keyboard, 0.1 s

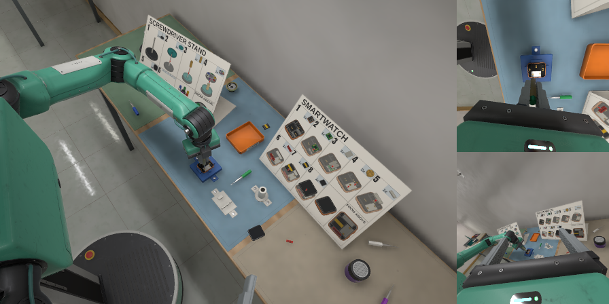R 89 537 57, 26 21 94, 87 37 -32, 110. L -80 922 535, 0 100 0, 90 0 43, 11. Base. Camera 1021, 0 85 52, 100 -1 0

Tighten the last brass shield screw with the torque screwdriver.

L> a1 f2 x5
